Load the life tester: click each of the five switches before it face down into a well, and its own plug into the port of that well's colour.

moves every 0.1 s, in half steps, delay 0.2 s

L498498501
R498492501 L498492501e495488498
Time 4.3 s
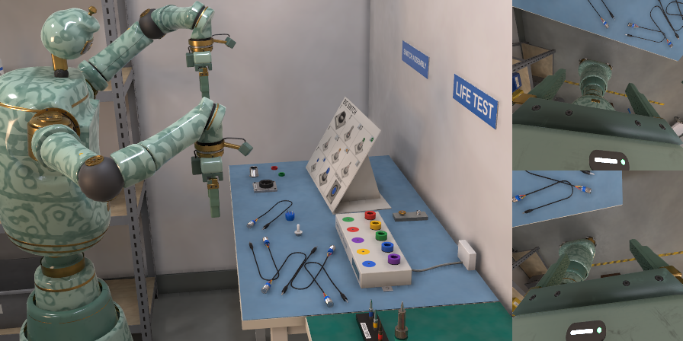C521 R468666623499600500511500401110e416626575 L459624726500600500511500401110e418580784

R497478499e496470500 L497478499e487468494
R496460500e491448499 L496460500e484454491
R496448500e492442501 L496448500499500498500e484450491
R498448501e495446504 L498450501e489458494
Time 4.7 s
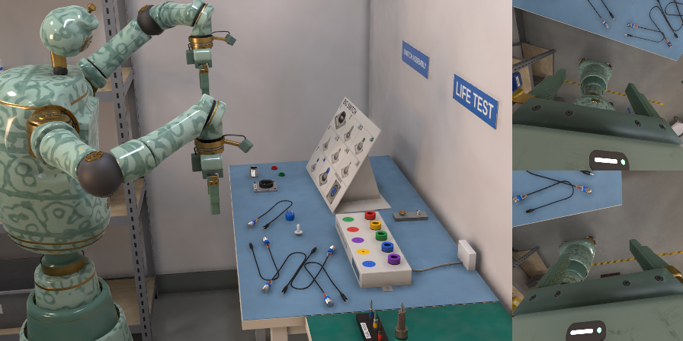C521 R468661623499600500511500401110e415620575 L459619726500600500511500401110e415574783

R501454502e495450504 L500456500e495464493
R501460502e495452504 L500462500e495464493
R500468500e494458502 L502468499e493462494
R500484500e496470501 Le499474496
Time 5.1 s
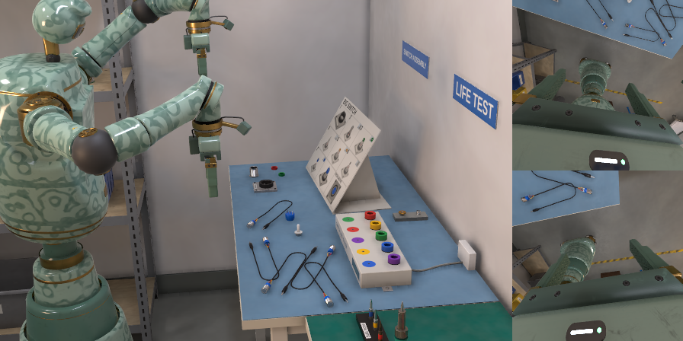C521 R468651623499600500511500401110e414609576 L459609726501600500511500401110e413565782

L501498502501500502500
hold
L500498500500500500500
hold
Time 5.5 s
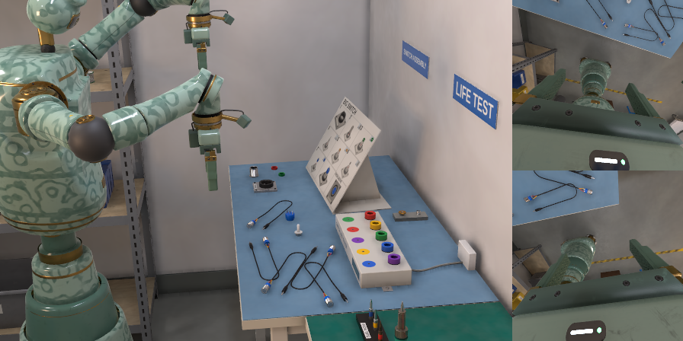C521 R468650623499600500511500401110e413605577 L459608726500600500511500401110e413562781

hold
L498498501 B501500500
R500500500 B503499500
B505498500
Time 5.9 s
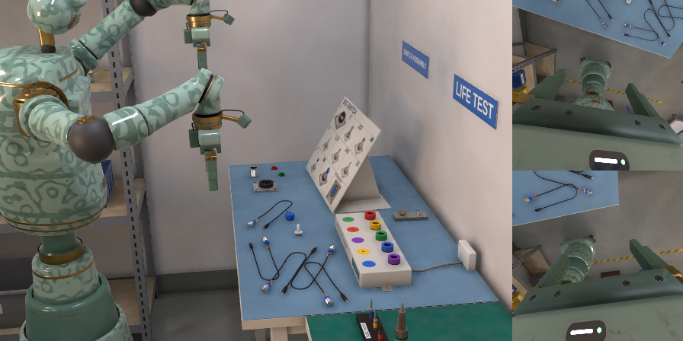C521 R468649623499600500511500401110e413605576 L459607726500600500511500401110e413562781

B507497499
B509496499
B512495499
B514494499
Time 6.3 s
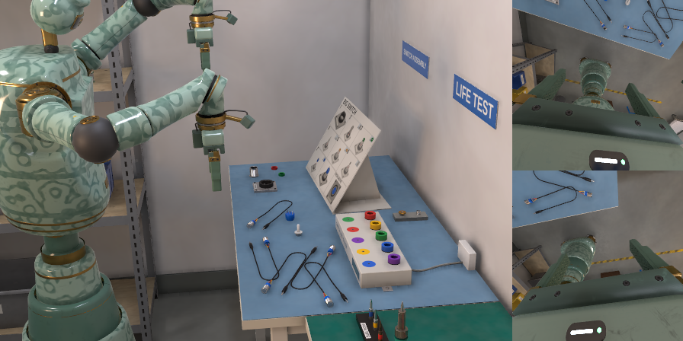C521 R470649622499600500511500401110e415605576 L461607725500600500511500401110e415562781

B516493498
B518492498
B519491498
B521491499
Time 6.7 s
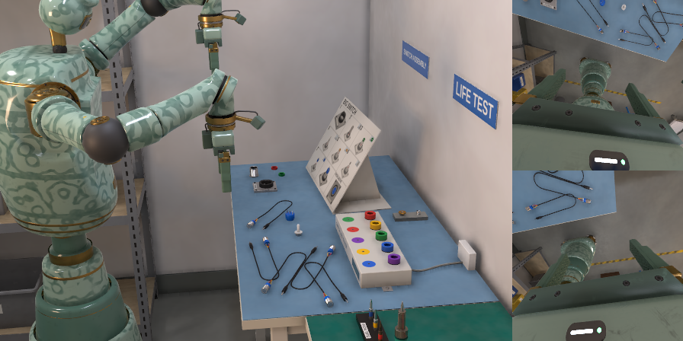C521 R477649619499600500511500401110e423605573 L469607722500600500511500401110e424562778

B522491498
B524490498
B525489498
B526488498
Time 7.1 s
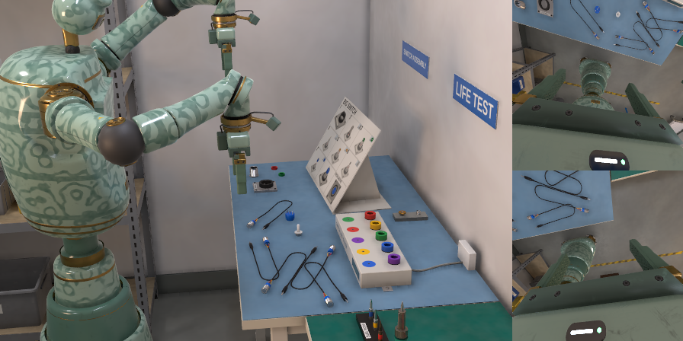C521 R487649616499600500510500401110e432605570 L479607719500600500510500401110e434562775

B527488498
B528488498
B528488497
B528488497
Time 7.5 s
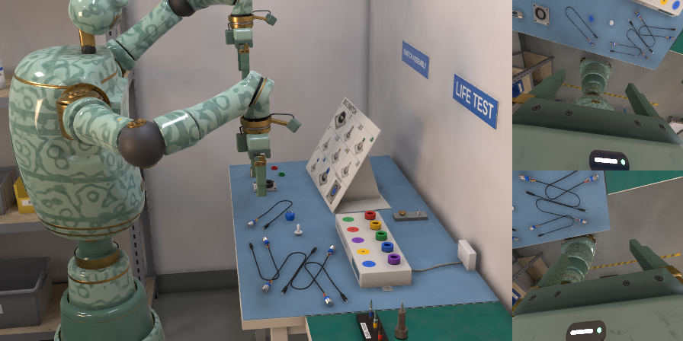C521 R498649611499600500510500400110e443605565 L491607714500600500509500400110e446562770

B529488498
B528488498
B528488497
B528488497
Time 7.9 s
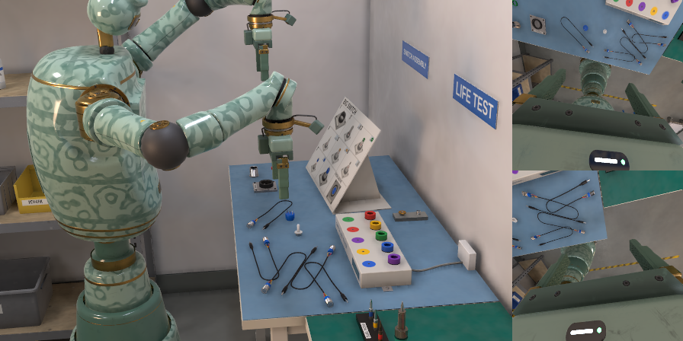C521 R509649607499600500509500400110e452605562 L502607710500600500509500400110e456562767

B527488498
B526489498
B525489498
R498498501 B524490498
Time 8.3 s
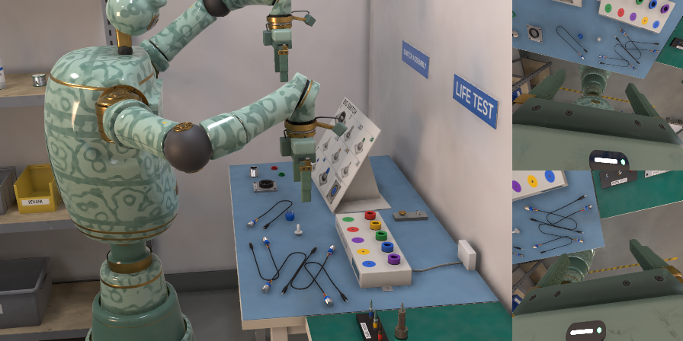C521 R522649601499600500508500400110e466605557 L516607704500600500508500400110e472562761

B523490498
B521491498
B519492498
B518493499
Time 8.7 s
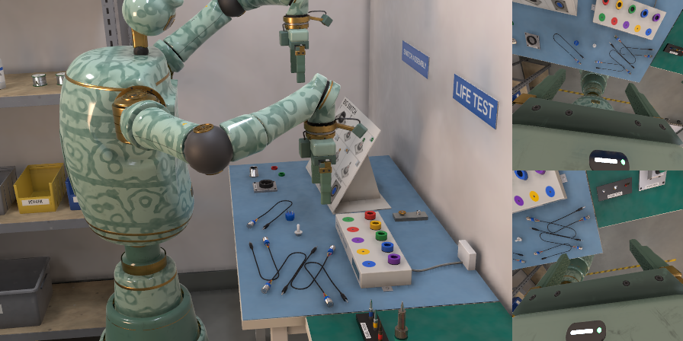C521 R531649597499600500508500400110e475605553 L527607700500600500507500400110e483562757

B516493499
B514494499
B512495499
B510496499
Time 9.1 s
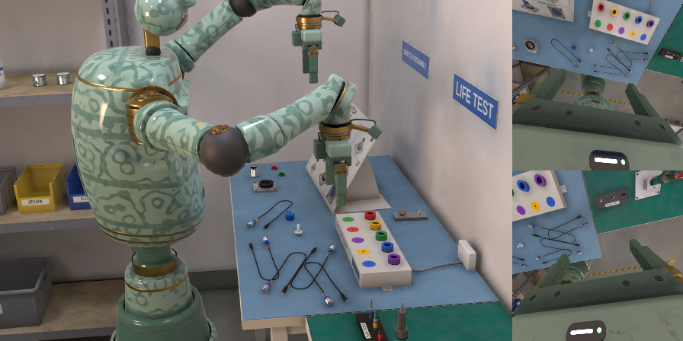C521 R538649594499600500507500400110e482605550 L534607697500600500507500400110e490562755

B507497499
B505498499
hold
hold
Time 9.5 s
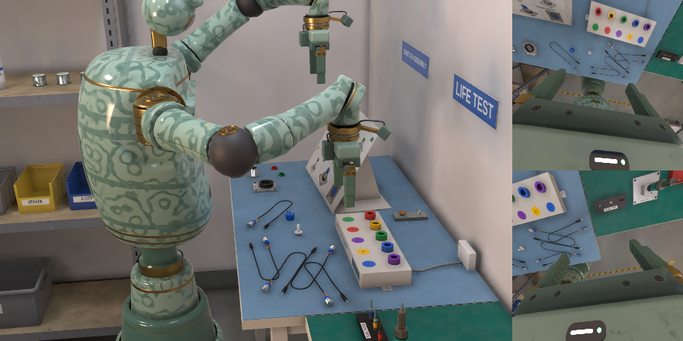C521 R541649593499600500507500400110e484605549 L537607696500600500507500400110e493562754

hold
R498510518500512504460 L497500514499512492500
R498526535500524511460 L501504530500524483500
R498540556502534516460 L503514546497536475500
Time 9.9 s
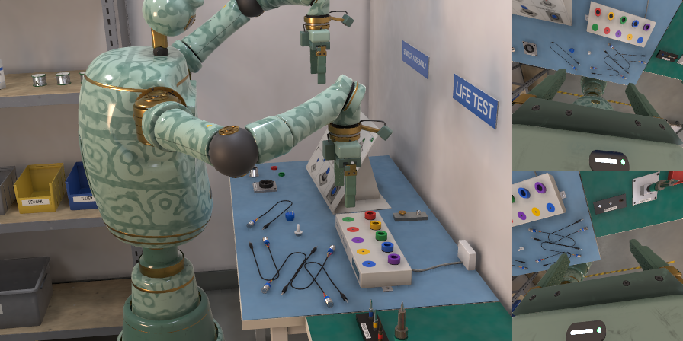C521 R541649593499600500506500400110e485605549 L537607696501600500506500400110e494562753

R499548569503544518469 L503524557495546472500
R498552574503550520500 L502534559492550469500
R499552575506550521500 L502544559490550468500
R499554575510550520500 L503556559488550468500
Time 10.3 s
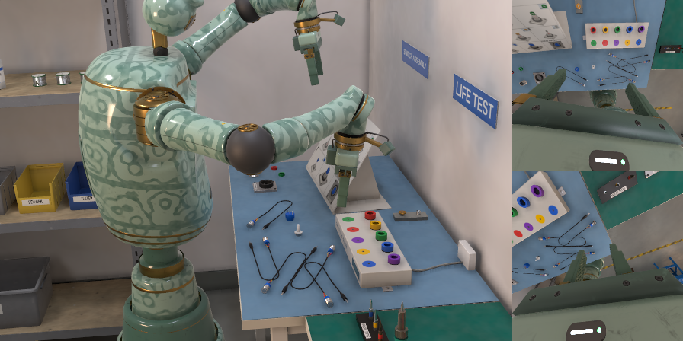C521 R541660607485599504473499404044e495607557 L538612708522597493472499404110e491572774

R499552575512552519500 L503562557487548471500
R499552575514552518500 L504570554484546474500
R499550575515552516500 L503578552480544476500
R501550575518552514500 L504586550479544478500
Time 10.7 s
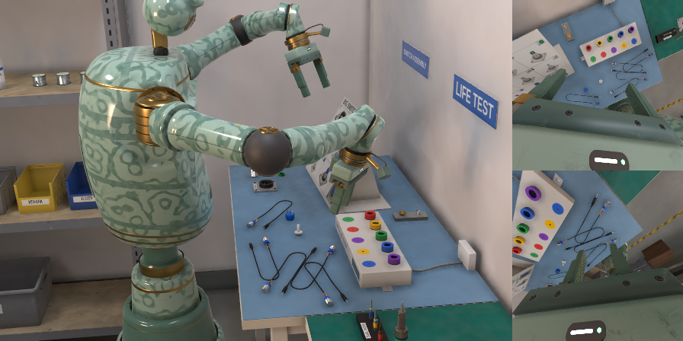C521 R541672623474595518439499421044e502612564 L539625720536589473440500420110e482594795

R501550575520552514500 L504590548479544478500
R502548572520552512500 L505592545479542480500
R502546572521552509500 L506594543479538485500
R502544572522552507500 L505596541478536487500
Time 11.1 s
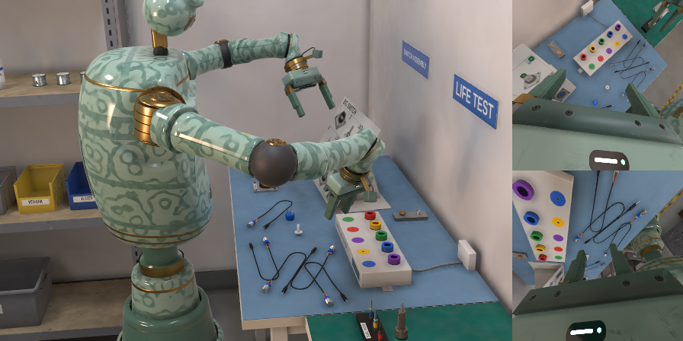C521 R541683640476589540414499449044e503621568 L540645731536577448418500443110e465613806

R502542572524552506500 L504592537480532488500
R501540575525554503500 L503574529486526491500
R502538572523554500500 L503550518491518493500
R501544570525554497500 L501528508494510496500
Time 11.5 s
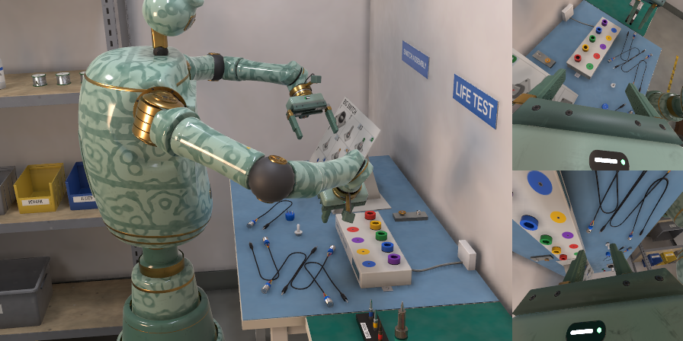C521 R542692655490580560401499486044e501630569 L541664738527566430407500464110e460622807

R502548566524550495500
R500542549518538495500
R500534532511524496500
R500532522509518496500
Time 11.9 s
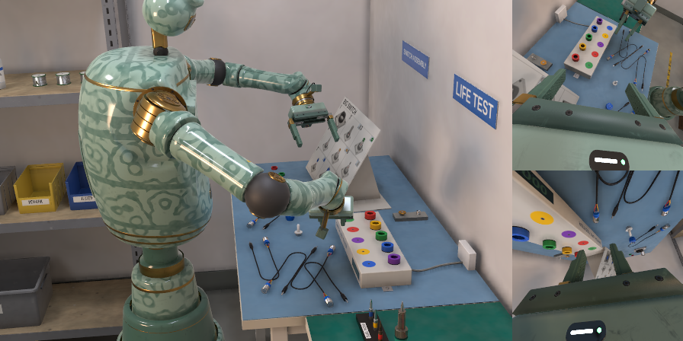C521 R542702669514570570402500520044e499639571 L541668740525564427405500468110e460624806

R499530524509514496500e470562516
R499532520507514497500e443594520
R500540511504512499500e446582521
R501542502501508497500e464552518
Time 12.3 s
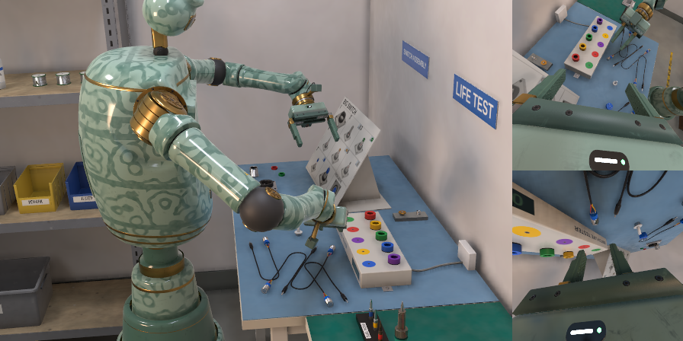C521 R542709674523565572405499531044e493652575 L541668740525564427405500468110e460624806

R501524502e485524510
hold
hold
hold
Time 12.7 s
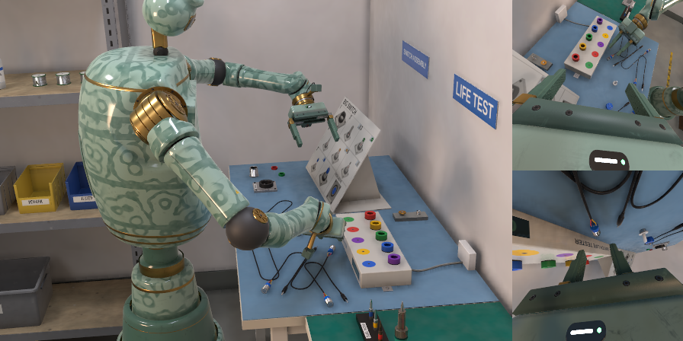C521 R542714675526564572406500534044e488658577 L541668739525564427405500468110e460624806

hold
R498514501500500500490
R497532503
R497544503501502502500
R498546501
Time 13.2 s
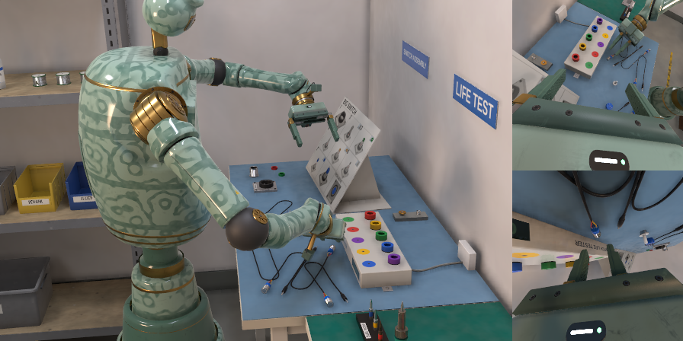C521 R541718675526564572406500534034e488660578 L541668739525564427405500468110e460624806

R498538501
R500524500
R500512500
hold
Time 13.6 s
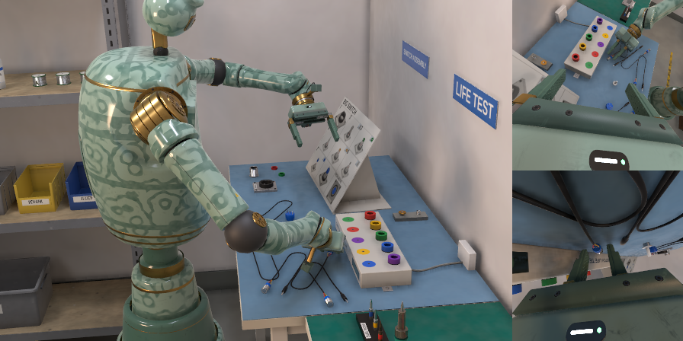C521 R541726675527564572406500535034e487662582 L541668739525564427405500468110e460624806

hold
R497500499499500498466
hold
hold
hold
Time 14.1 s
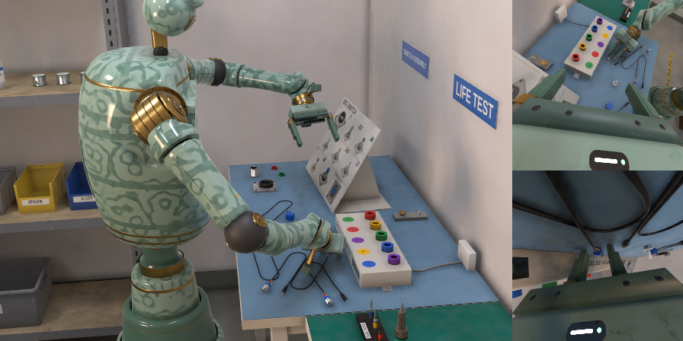C521 R541726675527564572406500535016e487663581 L541668739525564427405500468110e460624806

hold
hold
R500474500498498501500
R502446499496496501500
R509424496487484505500
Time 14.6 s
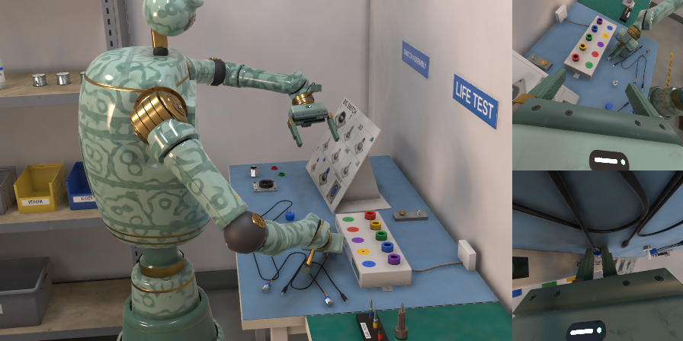C521 R541726675527564572406500535015e487662581 L541668739525564427405500468110e460624806

R517416494477470507500
R522422491469458508500
R524438489464450506500
R525450488460448503500
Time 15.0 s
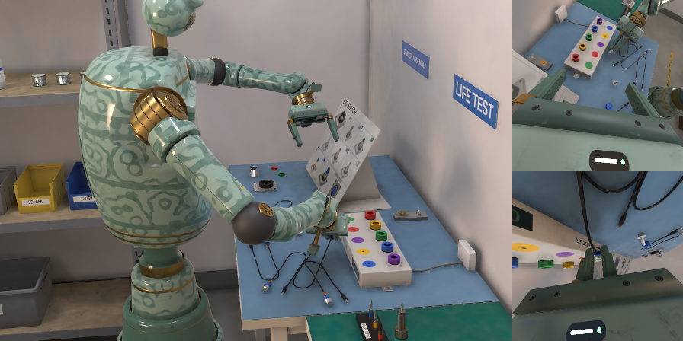C521 R544710674515573566402501521015e498650580 L541667739525564427405500468110e460624806

R525458488459448499500
R525462486460448496500
R524466484458448492500
R526472484461450487500
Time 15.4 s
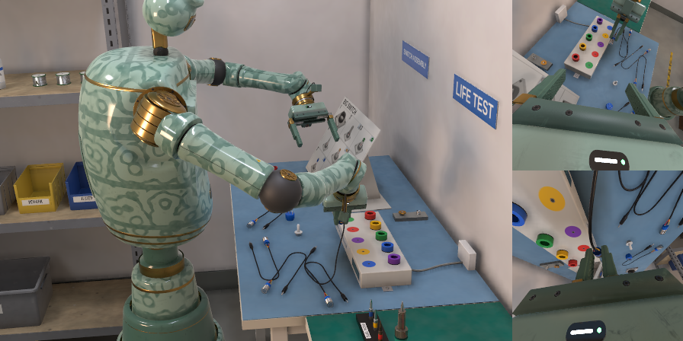C521 R549701672495588548401501488015e508640589 L541668739525564427405500468110e460624806

R526476484461450483500
R526478484464448480500
R525482482465448477500
R525486482468450474500
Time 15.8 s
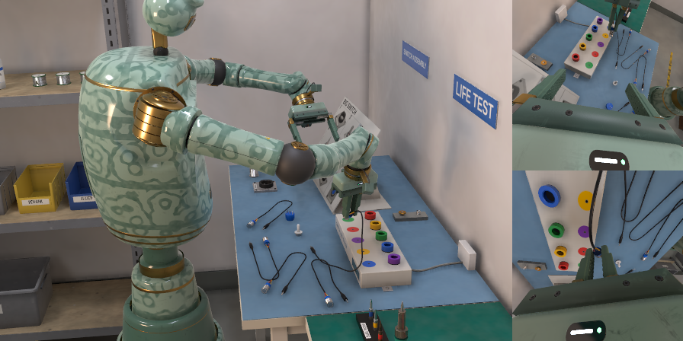C521 R555695668492599514415500448015e516629604 L541668739525564427405500468110e460624806

R527488481471450470500
R527492481475450469500
R526496479478450466500
R529500480482450464500
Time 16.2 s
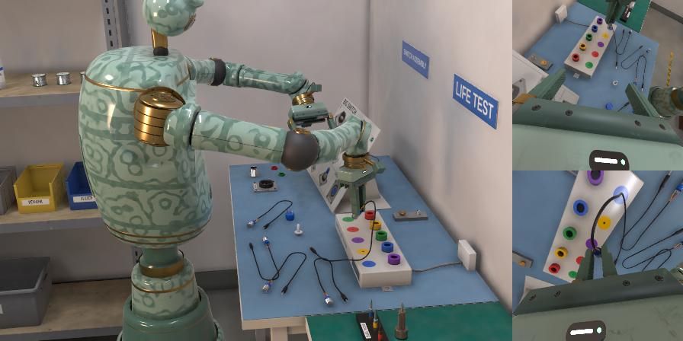C521 R561692664511599492440500420015e517625607 L541668740525564427405500468110e460624806

R531504480484450463500
R535508480487450462500e490508457
R537514479493450460500e487514449
R540530482496456463500e482524453
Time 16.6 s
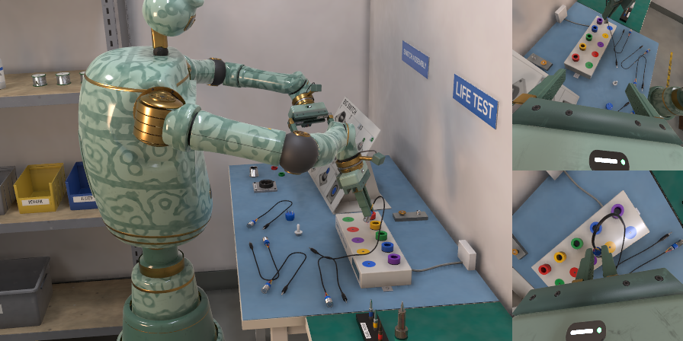C521 R567693660540591489474500403015e516627600 L541668740525564427405500468110e460624806

R544544485499462468500
R535546491501476480500
R524540495501490491500
R513522499
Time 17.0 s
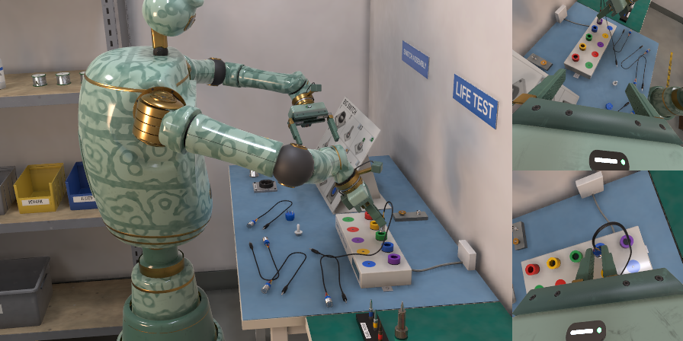C521 R575698657561579501502500400015e513631594 L541667739525564427405500468110e460624806

hold
hold
hold
hold
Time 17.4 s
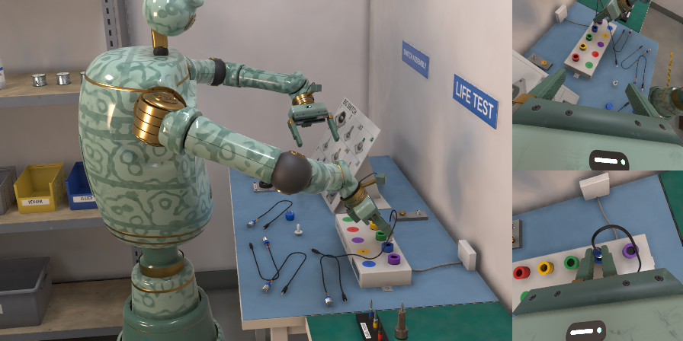C521 R578704656564577504507500400015e512634594 L541668740525564427405500468110e460624806

hold
hold
hold
hold
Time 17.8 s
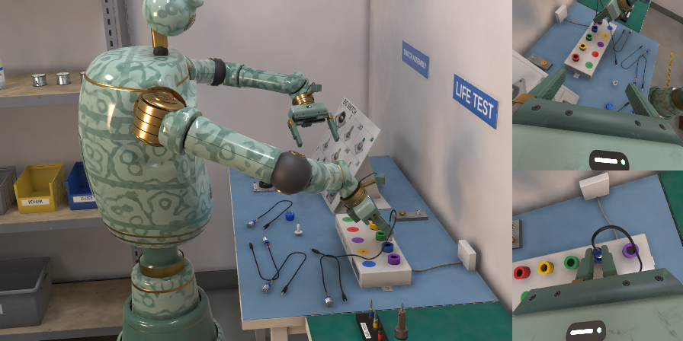C521 R578704656564577504506500400015e512634594 L541668740525564427405500468110e460624806

hold
R496504501
R493512503
R494518500
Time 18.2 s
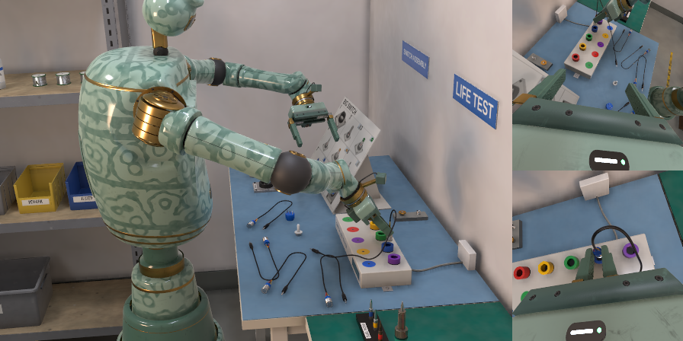C521 R578704656564577504506500400015e512634594 L541668739525564427405500468110e460624806

R496520500
R498520501
R498514501501500497500
hold
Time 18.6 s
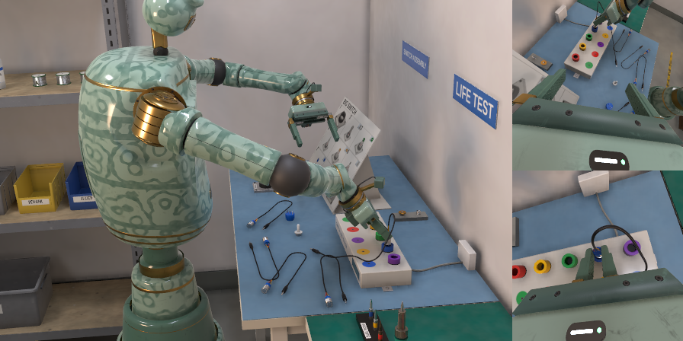C521 R577708657564577504506500400015e512637595 L541668739525564427405500468110e460624806

R499502498500500500500
hold
hold
R498498501
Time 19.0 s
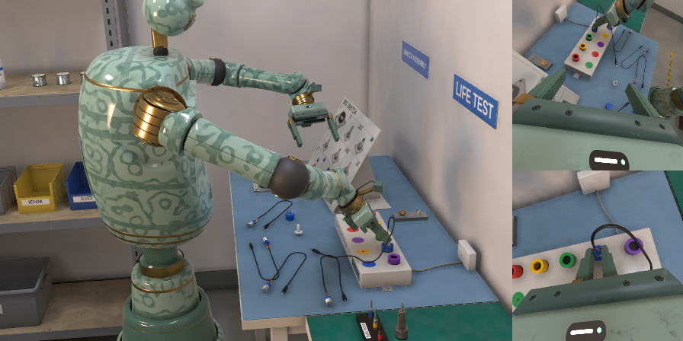C521 R577710657565576504506500400015e511638595 L541668739525564427405500468110e460624806

hold
hold
hold
R500506500
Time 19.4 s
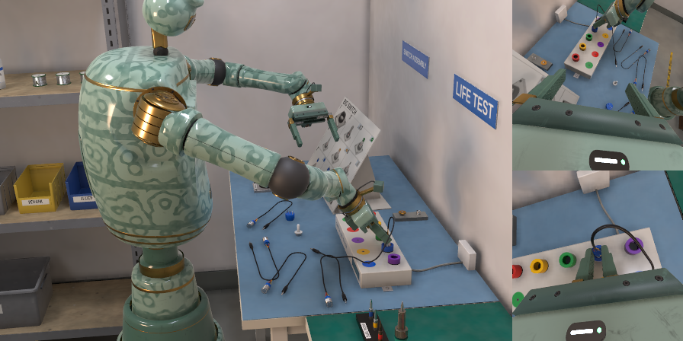C521 R577710657564576504506500400015e511638595 L541668739525564427405500468110e460624806

R500514500
R497518499
R497520499501500502500
R497526499500500506500
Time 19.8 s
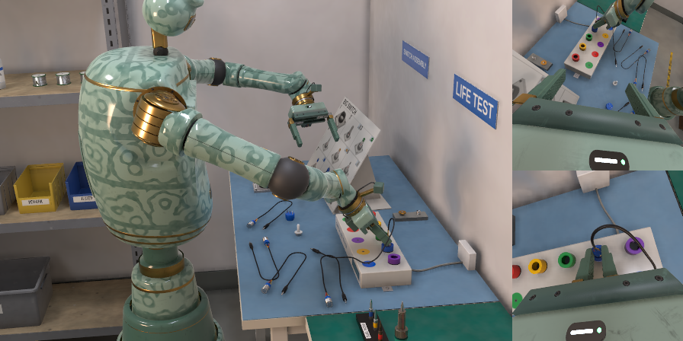C521 R577711657565576504506500400015e511639596 L541667739525564427405500468110e460624806

R497528499
hold
R497522497
hold
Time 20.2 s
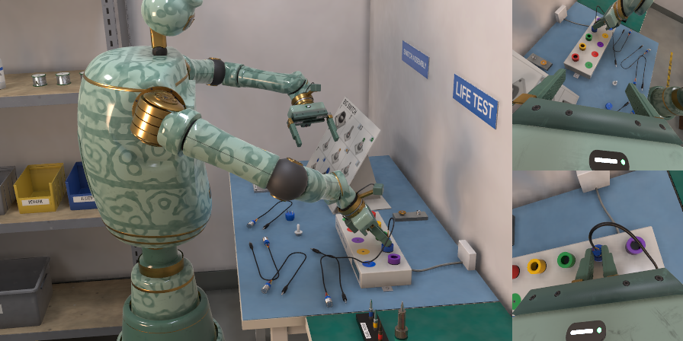C521 R577711657565576504506500400015e511639596 L540667739525564427405500468110e460624806

hold
R497526497499500520500e508490516
R497530497497500531500
R495530498499500524500
R495528498499500513500
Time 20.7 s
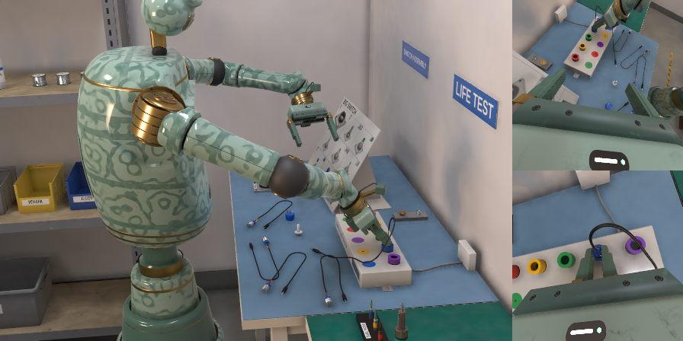C521 R578712657558581504506500400015e513636598 L540667740525564427405501468110e460624806

hold
R495528498
R495526498
R495514498500500504500
R497504499499500503510
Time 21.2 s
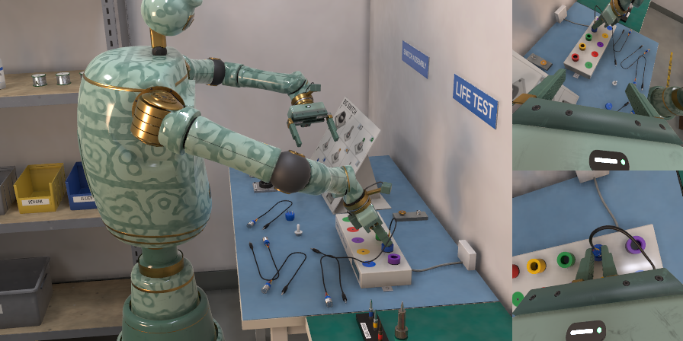C521 R578712657556583504506500400015e513636599 L540667739525564427405500468110e460624806

R497502499499500503509
R498500505
R501492504
R505482502
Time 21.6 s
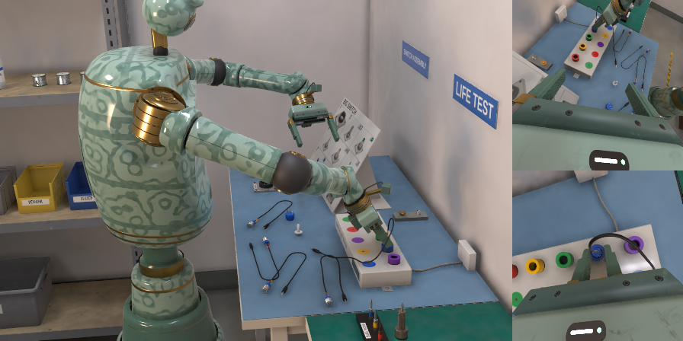C521 R578712656555583503506500400024e513636598 L541667739525564427405500468110e460624806

R506476500
R506480500
R504488500
hold
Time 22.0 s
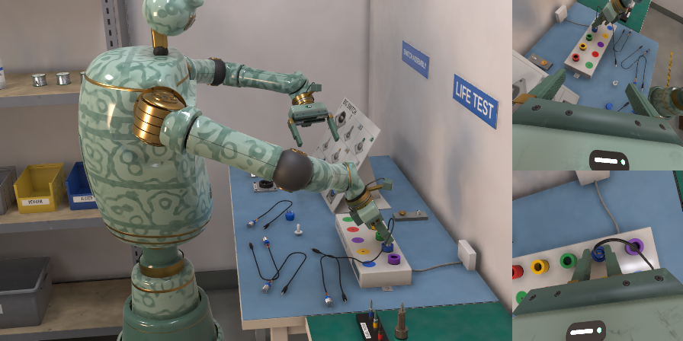C521 R578708657555584503506500400024e514634598 L541667740525564427405500468110e460624806

hold
R499500498502500499484
hold
R498500501500500500500
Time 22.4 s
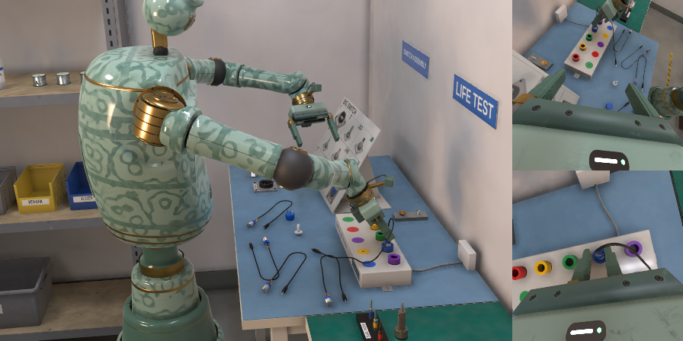C521 R579707657555584503506500400024e514633598 L541667740525564427405500468110e460624806

R498500501
hold
R498506501
R498512501
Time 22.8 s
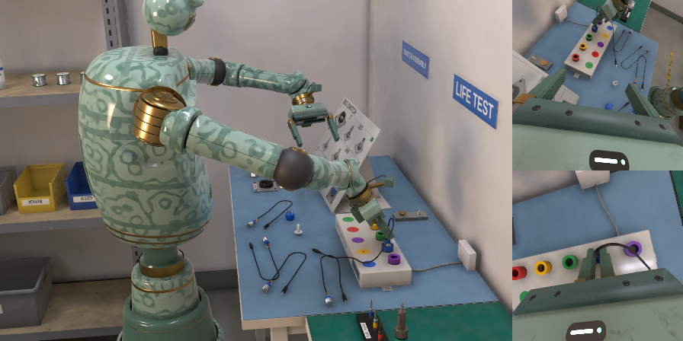C521 R579707657555584503506500400010e514633598 L541668739525564427405500468110e460624806

R498520501
R497528499
R497528499
R497532499
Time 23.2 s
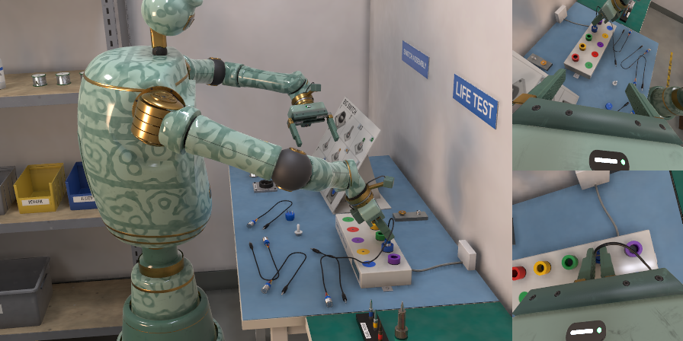C521 R579708657556583503506500400010e513634598 L540667739525564427405500468110e460624806

hold
hold
R497514499
R498500501500500504520e504490500
R498496501
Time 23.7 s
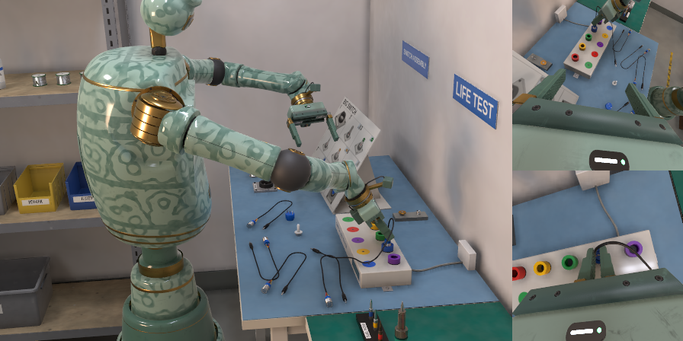C521 R579708657557582503506500400010e513634598 L540667739525564427405500468110e460624806

hold
hold
R497494499
R487478499
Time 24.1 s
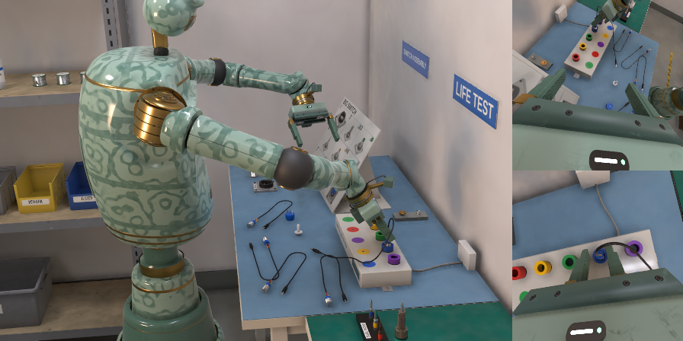C521 R579707657555583503506500400030e514633598 L541667740525564427405500468110e460624806

R471454498501500502500
R451428495499498509500
R441416491498496516514
R442434482496484529500
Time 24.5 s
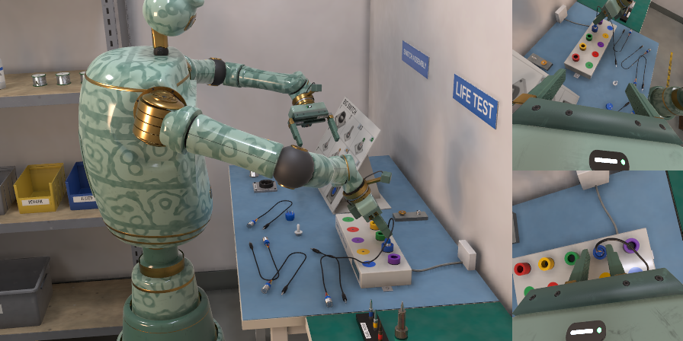C521 R575701657554584504506500400030e514628592 L541668740525564427405500468110e460624806

R445460470494470541500
R450482459492460546500
R456496453488454546500
R460504453484452543500
